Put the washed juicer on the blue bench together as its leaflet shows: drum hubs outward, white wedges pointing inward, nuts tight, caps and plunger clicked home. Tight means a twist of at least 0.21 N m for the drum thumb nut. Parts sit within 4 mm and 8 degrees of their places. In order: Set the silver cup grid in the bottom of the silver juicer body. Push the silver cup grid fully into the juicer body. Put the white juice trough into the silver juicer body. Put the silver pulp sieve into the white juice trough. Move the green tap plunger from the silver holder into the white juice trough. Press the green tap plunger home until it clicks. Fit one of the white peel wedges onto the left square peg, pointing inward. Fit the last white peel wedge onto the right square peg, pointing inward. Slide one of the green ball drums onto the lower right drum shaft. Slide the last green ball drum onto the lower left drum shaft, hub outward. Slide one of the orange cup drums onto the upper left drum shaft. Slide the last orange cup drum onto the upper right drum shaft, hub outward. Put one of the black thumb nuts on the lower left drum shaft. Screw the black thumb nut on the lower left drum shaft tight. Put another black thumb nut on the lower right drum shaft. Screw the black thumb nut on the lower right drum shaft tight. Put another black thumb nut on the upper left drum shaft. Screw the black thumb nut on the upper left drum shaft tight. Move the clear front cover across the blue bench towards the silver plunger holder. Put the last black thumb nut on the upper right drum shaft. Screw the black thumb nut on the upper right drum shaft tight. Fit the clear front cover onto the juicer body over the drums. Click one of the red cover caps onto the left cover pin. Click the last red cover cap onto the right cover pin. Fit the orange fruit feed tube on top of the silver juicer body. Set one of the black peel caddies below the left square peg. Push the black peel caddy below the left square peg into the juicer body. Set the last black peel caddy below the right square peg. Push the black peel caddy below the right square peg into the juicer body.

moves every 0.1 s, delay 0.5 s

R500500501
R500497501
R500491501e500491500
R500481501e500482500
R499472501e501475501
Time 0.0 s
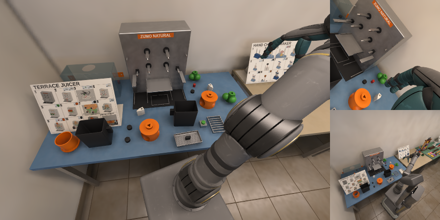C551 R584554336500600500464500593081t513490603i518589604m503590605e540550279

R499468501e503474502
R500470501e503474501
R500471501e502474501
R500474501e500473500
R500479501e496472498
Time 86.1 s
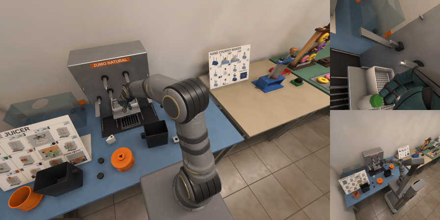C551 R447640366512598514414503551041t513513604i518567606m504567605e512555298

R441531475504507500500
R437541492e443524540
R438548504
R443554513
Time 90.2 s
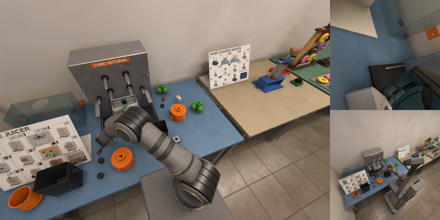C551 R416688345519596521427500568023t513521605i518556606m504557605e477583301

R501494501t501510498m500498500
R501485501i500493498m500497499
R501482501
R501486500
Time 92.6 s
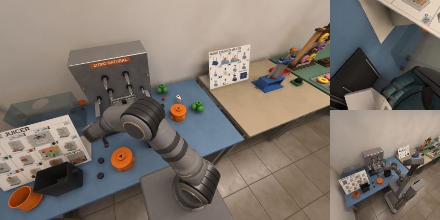C551 R421656348535560572408535516020t513521605i518554606m504554605e487567295

R497492511515474477500
R496493511515474477500
R495494512515474477500
R494495513515474477500
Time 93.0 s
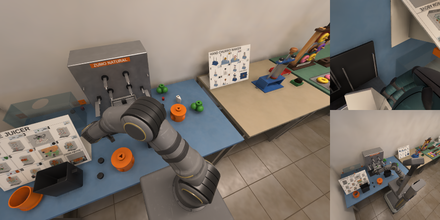C551 R421650350523539589418557497020t513521605i518554606m504554605e488566294

R493497515515474477500
R491498516515474477500
R491499516514475478500
R490500515513477480500
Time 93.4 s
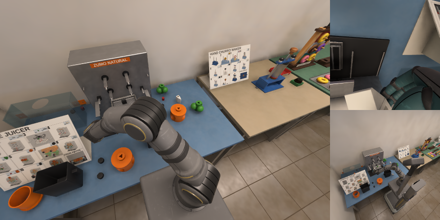C551 R418647354502519598439578487020t513521605i518554606m504554605e488565293

R491501514511480483500
R492501514510483486500
R493501512508486488500
R494501512507488490500
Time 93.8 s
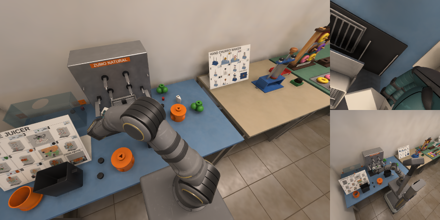C551 R415646359476505597465593487020t513521605i518554606m504554605e487566294

R495501511506490491500
R496500510505491492500
R498500507
hold
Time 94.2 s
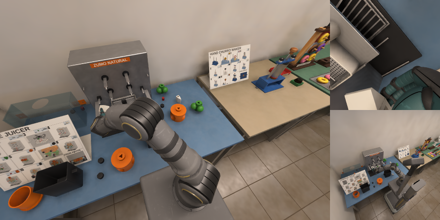C551 R411646363455499589487599494020t513521605i518554606m504554605e486568295

hold
hold
R499499504500498499500
R498499507500496499500
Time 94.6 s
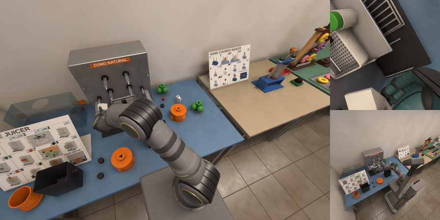C551 R409646366445499583497600500020t513521605i518554606m504554605e485570297

R498499508e502502506
R499499506e502502506
R499499505
R499499505
R499499506
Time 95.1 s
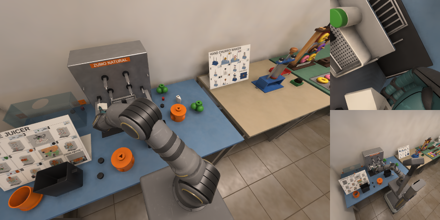C551 R408647367443499582499600500020t513521605i518554606m504554605e485570297

R499500506
R499500505
R500499503
hold
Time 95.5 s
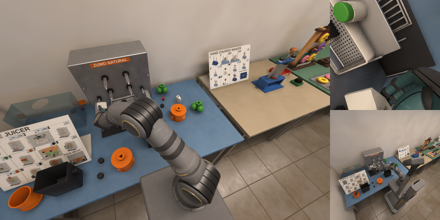C551 R407646369441500581500600500020t513521605i518554606m504554605e485571299

hold
hold
R498499507
R496499514
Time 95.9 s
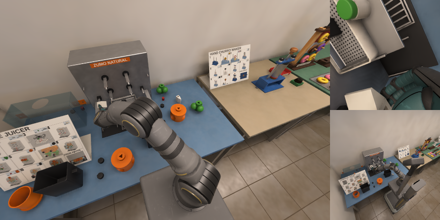C551 R407647371441500581500600500020t513521605i518554606m504554605e485572299

R494499519
R494499520
R495499516500500500500
R497499511
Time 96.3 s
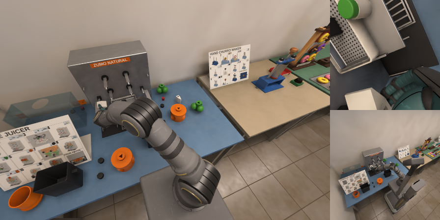C551 R406646371441500581500600500020t513521605i518554606m504554605e485572299

R499499507
R500499505
hold
hold
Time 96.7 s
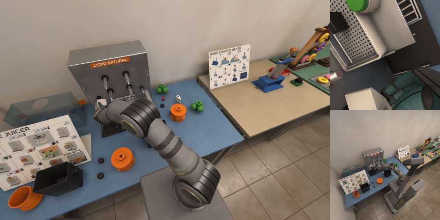C551 R405646376441500581500600500020t513522605i518554606m504554605e483575301

hold
hold
Rt501505499i500497499m500499500
R502499501t501500500i500499500m500499500
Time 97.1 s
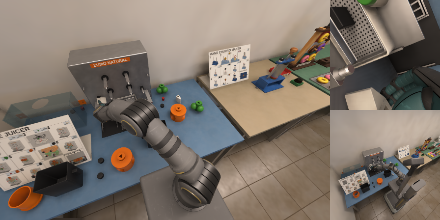C551 R403646379441500581500600500020t513522605i518554606m504554605e483576302

Rt500499500i500501500m500501500
Rt500498500i500501500m500502500
Rt500498500i500502500m500503500
Rt500497500i500503500m500503500
Rt500497500i500507500m500504500
Rt500498500i500506499
Ri500503500
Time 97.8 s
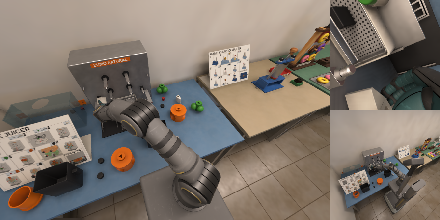C551 R404646379441500581500600500022t513520605i518555606m504555605e483576302

R501499499m500501500
R503499494i500499500
R505499489
R507500485t500501500
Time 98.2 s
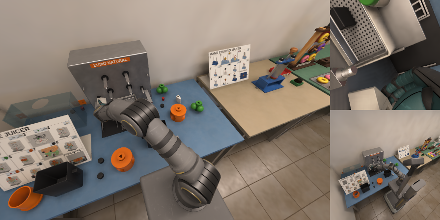C551 R404646379441500581500600500028t512518605i518559606m504559605e483576302

R507500484
R505500488
hold
hold
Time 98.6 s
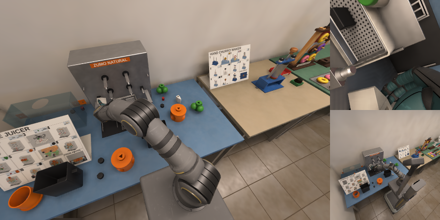C551 R404646378441500581500600500032t512517605i518562606m504561605e483576302

hold
hold
R504498493500499497500t500495500i500505500m500505500
R508497486500498495500t500494500m500506500
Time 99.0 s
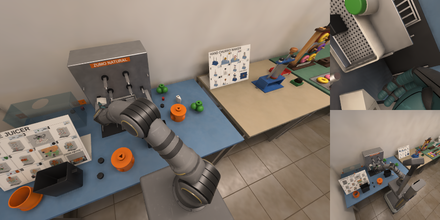C551 R406646373441500581500600500031t512518605i518561605m504561605e484573300

R512496479501497491500
R518494477502495488500
R529492477503493482500
R541490480504491477500
R554490487505489472500
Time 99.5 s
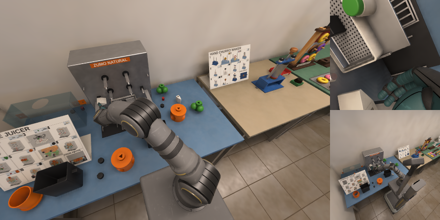C551 R406646372441500580501600500033t512517605i518562605m504562605e484573299

R565491496506487469500
R573493507506487467500
R577496516505487467500
R577499522505487468500
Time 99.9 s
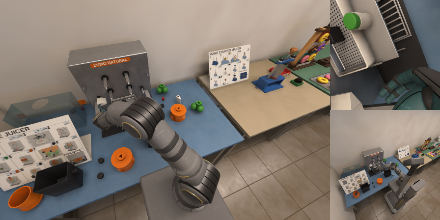C551 R411645365437506577513599503042t512512605i518566605m504567605e487567295

R577502527505488469500
R575504530505489471500
R574506533505490472500
R572508535504490474500
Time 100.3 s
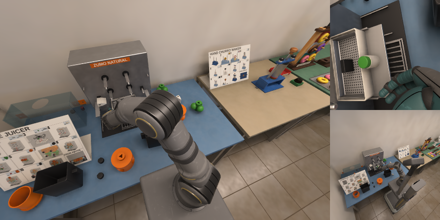C551 R430642362432523569543589513042t512512605i518566605m504567605e498558291

R570510536504490475500
R568512537504491477500
R567514538504492478500
R566515540504492479500
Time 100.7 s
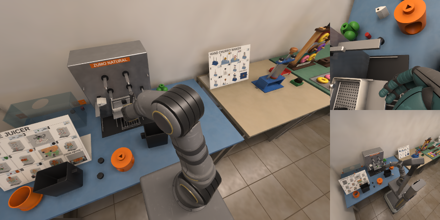C551 R455643370434543562569568526042t512512605i518566605m504567605e507554291

R566518541503492479500
R564520543503492480500
R563522544503493481500
R561525545504493482500
